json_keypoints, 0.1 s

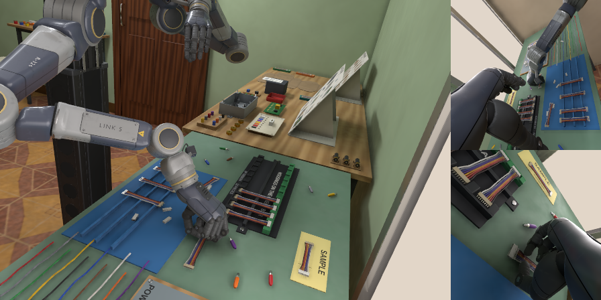R 467 -303 0, 2 -21 -98, 100 7 1, 3, tips 18 33 107, 19 58 108, 6 44 65, -10 42 58, -22 41 53. L 249 40 319, 10 -24 -97, -37 89 -26, 96, tips 15 12 123, 21 -106 124, 4 -106 125, -13 -107 122, -28 -104 102. Base. Camera 633 -815 490, -24 87 -44, 94 33 12
{"right": {"points": [464.2, -278.3, 117.3, 455.1, -303.7, -0.2, 478.1, -302.2, 0.0], "thumb": [17.7, 33.2, 106.6], "index": [18.6, 58.2, 108.2], "middle": [6.3, 44.4, 65.0], "ring": [-10.2, 42.2, 58.0], "little": [-21.8, 41.1, 52.5]}, "left": {"points": [237.1, 68.1, 434.8, 227.0, 91.3, 303.9, 270.3, -12.2, 333.7], "thumb": [15.1, 12.0, 123.1], "index": [21.1, -105.7, 124.2], "middle": [4.0, -106.2, 125.3], "ring": [-12.5, -106.9, 121.5], "little": [-28.1, -104.4, 102.2]}, "base": [0.0, 0.0, 0.000]}

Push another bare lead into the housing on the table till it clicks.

{"right": {"points": [463.6, -277.3, 117.7, 456.0, -302.6, 0.2, 476.0, -301.3, 0.3], "thumb": [17.7, 36.2, 104.6], "index": [19.2, 54.2, 106.3], "middle": [6.4, 44.3, 64.4], "ring": [-10.3, 42.3, 58.0], "little": [-21.1, 41.2, 52.1]}, "left": {"points": [237.2, 68.3, 434.7, 227.0, 91.4, 303.9, 270.4, -12.0, 333.7]}, "base": [0.0, 0.2, 0.000]}
